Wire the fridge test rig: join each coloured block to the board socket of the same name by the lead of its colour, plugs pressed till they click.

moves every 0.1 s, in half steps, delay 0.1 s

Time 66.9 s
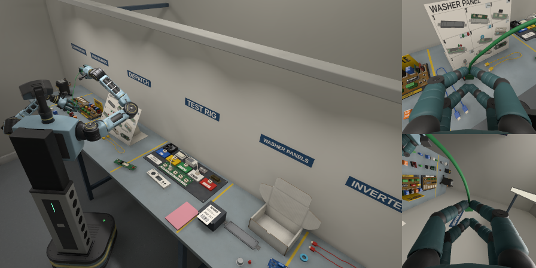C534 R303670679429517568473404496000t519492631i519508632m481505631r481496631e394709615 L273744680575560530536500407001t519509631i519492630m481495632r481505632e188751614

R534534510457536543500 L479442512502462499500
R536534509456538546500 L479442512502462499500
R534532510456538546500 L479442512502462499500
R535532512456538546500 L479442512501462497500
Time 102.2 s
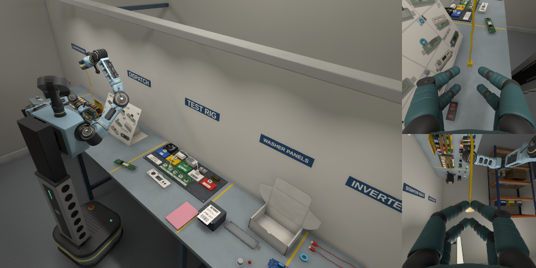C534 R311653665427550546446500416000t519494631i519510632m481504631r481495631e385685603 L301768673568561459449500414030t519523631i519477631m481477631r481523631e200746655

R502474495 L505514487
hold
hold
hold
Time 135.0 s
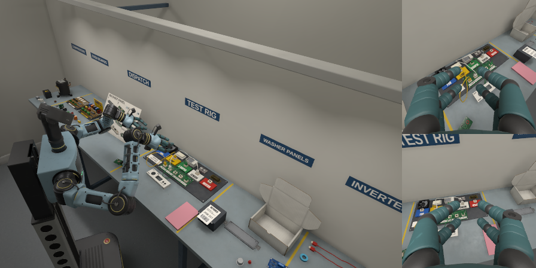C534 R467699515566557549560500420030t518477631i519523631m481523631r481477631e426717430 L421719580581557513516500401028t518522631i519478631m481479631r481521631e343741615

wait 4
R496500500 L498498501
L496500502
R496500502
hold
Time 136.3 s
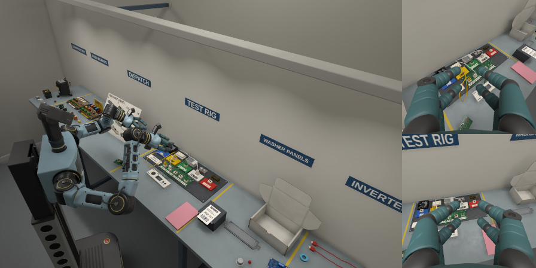C534 R467699515566557549560500420030t518477631i519523631m481523631r481477631e426717430 L421719580581558513515500401028t518522631i519478631m481479631r481521631e343741615

B504516527
L495500509 B505522538
B507528548
B507534557
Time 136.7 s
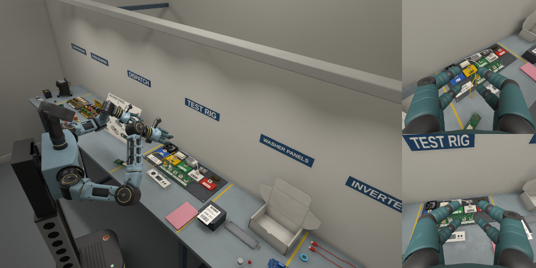C534 R464699534561557555566500425030t518477631i519523631m481523631r481477631e429717443 L412719595579558520524500403028t518522631i519478631m481479631r481521631e334741622

B508539564
B508542571
B509545577
B509548581
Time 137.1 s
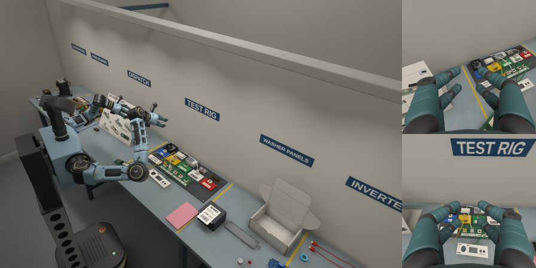C534 R450699576550557565579500439030t518477631i519523631m481523631r481477631e433717478 L388719627574558534542500409028t518522631i519478631m481479631r481521631e307741638

B510550583
B509550584
B509549583
B509548580
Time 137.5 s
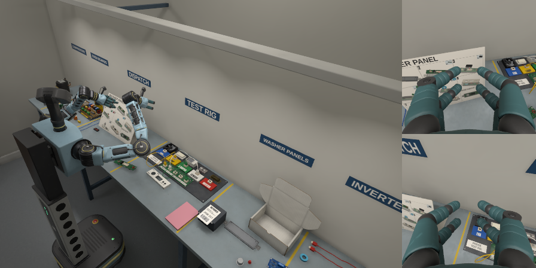C534 R421699626533557575591500460030t518477631i519523631m481523631r481477631e429717525 L349719660564558551562500422028t518522631i519478631m481479631r481521631e269741650

B509545576
B508542571
B508538564
B507533556
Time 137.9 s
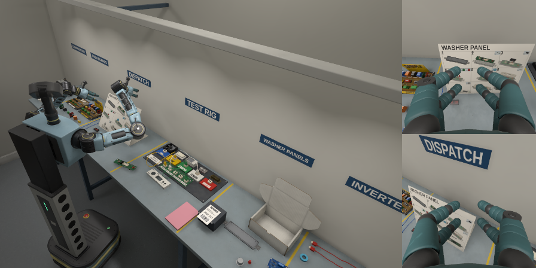C534 R386699662516557580598500480030t518477631i519523631m481523631r481477631e415717567 L308719680552558563577500437028t518522631i519478631m481479631r481521631e231741654

B506527547
R504500494500500500500 B505521537
B504515526
B502509515
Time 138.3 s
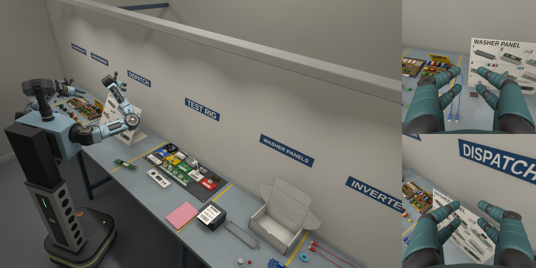C534 R362698680506557582600500493030t518477631i519523631m481523631r481477631e401717592 L283719688543557569585500447028t518522631i519478631m481479631r481521631e208741652

hold
hold
hold
hold
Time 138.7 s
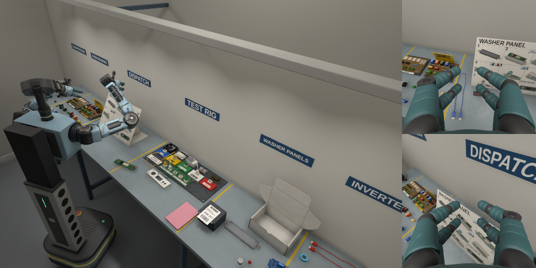C534 R359699681505557582600500494030t518477631i519523631m481523631r481477631e398717596 L280719688542558570586500449028t518522631i519478631m481479631r481521631e203741651

hold
R497498499
hold
hold
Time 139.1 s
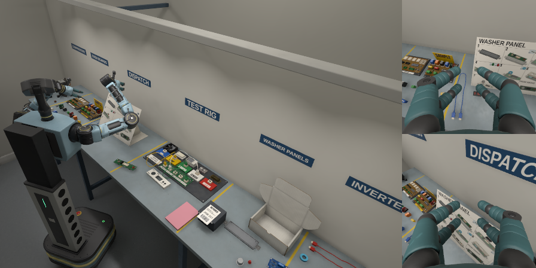C534 R359699682505557582600500494030t518477631i519523631m481523631r481477631e398717596 L280719688542558570586500449028t518522631i519478631m481479631r481521631e203741651

L494510505492498506500
L488524517481496516500e499480507
R499500498 L479542526466494526500e499460512
L475554530454492534500e496442515
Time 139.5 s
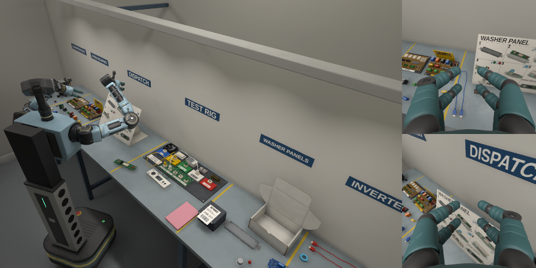C534 R359698681505557582600500494030t518477631i519523631m481523631r481477631e398717596 L279721690539563568586501449028t518522631i519478631m481479631r481521631e203741651

L472560525448492539500e499434516
L472560520442494540500e511432517
L473560513440496541500e517438516
L475562508439498539500e524438517
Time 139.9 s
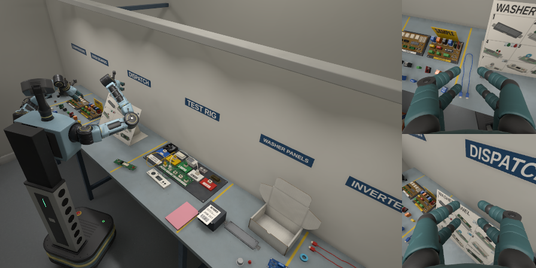C534 R359699682505557582600500494030t518477631i519523631m481523631r481477631e398717596 L275731694522585548587505452028t518522631i519478631m481479631r481521631e203732653

L477564502439498539500e528448515
L477566498439500539500e532450515
Re500500500 L478570495438500537500e541458516
Re500502500 L480576490438502537500e545460514
